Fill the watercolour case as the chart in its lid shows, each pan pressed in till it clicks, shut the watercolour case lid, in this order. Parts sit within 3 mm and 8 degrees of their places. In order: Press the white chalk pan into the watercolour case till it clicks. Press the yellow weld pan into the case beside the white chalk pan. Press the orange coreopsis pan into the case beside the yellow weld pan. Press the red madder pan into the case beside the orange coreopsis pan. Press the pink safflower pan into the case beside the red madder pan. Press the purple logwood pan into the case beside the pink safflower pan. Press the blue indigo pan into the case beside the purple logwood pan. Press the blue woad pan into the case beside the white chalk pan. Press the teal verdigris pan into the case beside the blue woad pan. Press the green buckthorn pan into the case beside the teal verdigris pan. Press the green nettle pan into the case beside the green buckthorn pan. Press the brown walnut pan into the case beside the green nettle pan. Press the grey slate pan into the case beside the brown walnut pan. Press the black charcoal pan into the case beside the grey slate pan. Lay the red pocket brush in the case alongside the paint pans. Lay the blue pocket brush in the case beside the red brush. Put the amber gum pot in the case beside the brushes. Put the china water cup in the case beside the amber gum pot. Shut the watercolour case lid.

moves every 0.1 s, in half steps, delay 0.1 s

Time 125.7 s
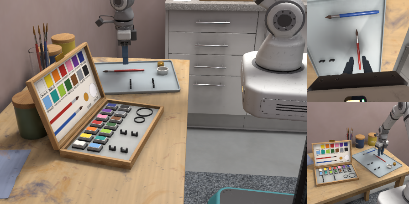C527 R470630579500600499494501600026e531504559

hold
hold
hold
hold
R501498498
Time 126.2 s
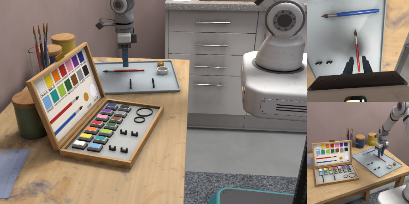C527 R470631580500600500494500600026e531505559

hold
hold
hold
R500514500500500500492
R500528500
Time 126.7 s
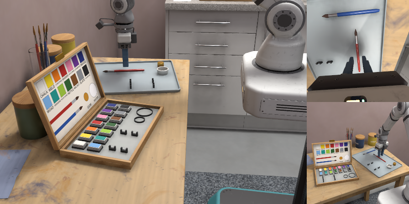C527 R470631579500600500494500600026e531505559

R500532500
R500528500
R501516498
hold
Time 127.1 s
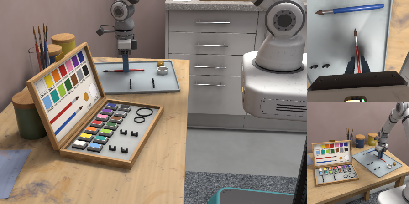C527 R470638579500600500494500600018e528509560

R500500500
hold
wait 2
R500500500500500500482
hold
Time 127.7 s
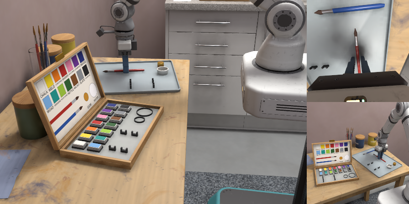C527 R470638579500600500494500600018e527509560

hold
hold
hold
hold
R500490500
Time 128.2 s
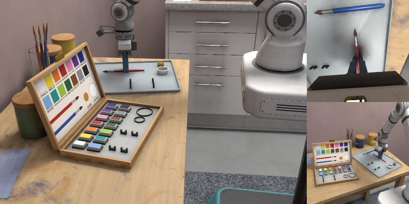C527 R470638579500600500494500600007e527509560

R500474500
R505454489500502500500
R511438467500506500500
R519442436500520500500
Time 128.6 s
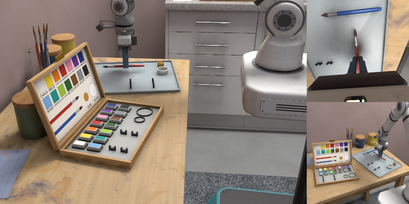C527 R470631578500600500495500600007e530506559

R527462404501538498500
R532482384501552498500
R532492376500560500500
R529498377499564502500
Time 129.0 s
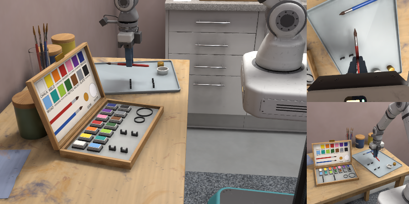C527 R476624557500600501525499597007e537497548

R523500376497564501500
R515500373498564499500
R511500373500564500500
R505500371500566500500
